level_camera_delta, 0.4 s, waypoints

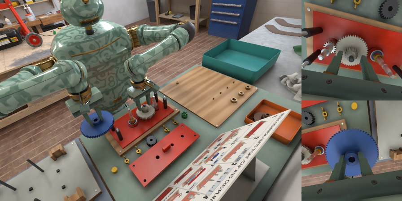R -265 424 394, 0 100 0, -77 0 -63, 30. L -93 501 533, 0 100 0, -77 0 -63, 44. Base. Camera 585, -8 66 74, 99 12 0

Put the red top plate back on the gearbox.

R550500541500500500490 L551453518500500500500 B500500500
